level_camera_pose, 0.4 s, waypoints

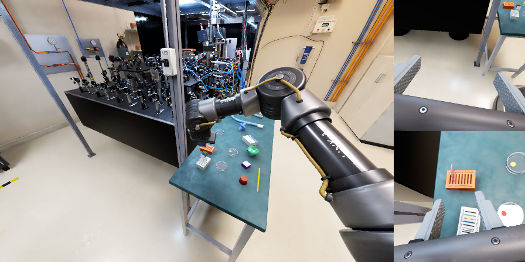R 45 433 540, 15 77 62, 97 1 -25, 46. L -583 229 83, 33 55 77, 85 18 -50, 110. Base. Head -8 34. Camera 576, 0 56 83, 100 0 0
R511608385515577562597501475046 L354557271533555577585518450110 B500500500 E500500

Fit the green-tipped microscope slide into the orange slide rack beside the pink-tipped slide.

R511611381533578554585500448046
